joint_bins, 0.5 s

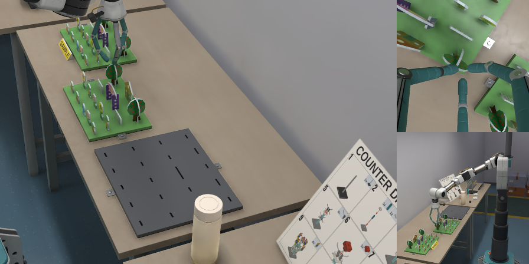R joints 66 -6 -94 58 70 -76 -17, 590 151 83, -1 2 -100, 11 99 1, 18, tips 0 -15 199, 14 8 200, -14 8 200. Torso joints 467. Base. Camera -99 -1442 1124, 43 67 -60, 86 -50 5

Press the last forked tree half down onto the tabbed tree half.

140 148 136 175 131 109 149 63 128 117 128 137 134 128 118 134 128 128 128 128 128
